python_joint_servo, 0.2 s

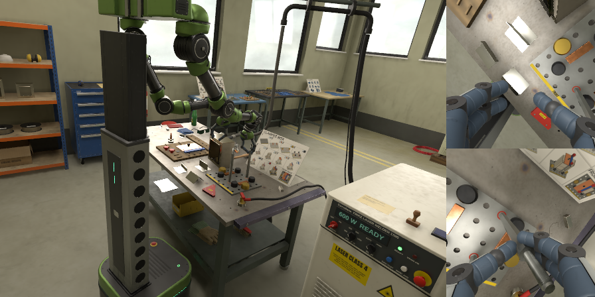R joints -1 34 45 19 -91 59, 657 -215 959, 14 -26 -95, 47 -83 30, 4, tips 0 -12 143, 12 5 145, -12 13 146. L joints -31 19 83 11 -81 151, 513 -38 1034, -15 25 -96, 48 -83 -29, 30, tips 0 24 146, 12 -23 147, -12 -23 147. Torso joints 839. Base. Camera -762 -1147 1617, 72 59 -36, 66 -75 10
right.servo_j([-0.010, 0.601, 0.791, 0.340, -1.590, 1.038])
right.gripper.move(0.004)
right.move_thumb(0.000, -0.012, 0.143)
right.move_index(0.012, 0.005, 0.145)
right.move_middle(-0.012, 0.013, 0.146)
left.servo_j([-0.541, 0.327, 1.448, 0.192, -1.420, 2.643])
left.gripper.move(0.030)
left.move_thumb(0.000, 0.024, 0.146)
left.move_index(0.012, -0.023, 0.147)
left.move_middle(-0.012, -0.023, 0.147)
torso.move(0.839)
base.move(0.000, 0.000, 0.000)

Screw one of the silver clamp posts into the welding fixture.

right.servo_j([-0.004, 0.596, 0.802, 0.407, -1.365, 1.608])
right.gripper.move(0.000)
right.move_thumb(0.000, 0.016, 0.127)
right.move_index(0.012, -0.016, 0.133)
right.move_middle(-0.012, -0.011, 0.133)
left.servo_j([-0.543, 0.324, 1.452, 0.190, -1.421, 2.645])
left.move_middle(-0.012, -0.022, 0.146)
base.move(0.000, 0.000, -0.001)
